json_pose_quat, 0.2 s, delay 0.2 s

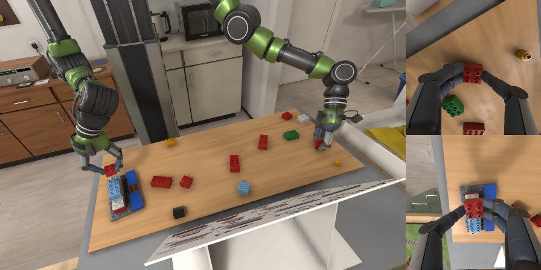R 495 -50 92, -1 3 -100, -29 96 4, 25, tips 0 -20 144, 12 22 146, -12 22 146. L 470 671 28, 0 0 -100, 92 -39 0, 25, tips 0 20 144, 12 -22 146, -12 -22 146. Camera 941 230 547, -76 4 -64, 13 99 -9
{"right": {"position": [0.495, -0.050, 0.092], "rotation": [0.004, 0.147, -0.989, -0.017], "gripper": 0.025, "thumb": [0.000, -0.020, 0.144], "index": [0.012, 0.022, 0.146], "middle": [-0.012, 0.022, 0.146]}, "left": {"position": [0.470, 0.671, 0.028], "rotation": [0.001, 0.835, 0.550, -0.002], "gripper": 0.025, "thumb": [0.000, 0.020, 0.144], "index": [0.012, -0.022, 0.146], "middle": [-0.012, -0.022, 0.146]}}

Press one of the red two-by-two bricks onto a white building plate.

{"right": {"position": [0.496, -0.052, 0.070], "rotation": [0.003, 0.147, -0.989, -0.017], "gripper": 0.010, "thumb": [0.000, 0.008, 0.131], "index": [0.012, -0.003, 0.136], "middle": [-0.012, -0.004, 0.135]}, "left": {"position": [0.470, 0.670, 0.028], "gripper": 0.010, "thumb": [0.000, -0.007, 0.130], "index": [0.012, 0.002, 0.136], "middle": [-0.012, 0.001, 0.137]}}
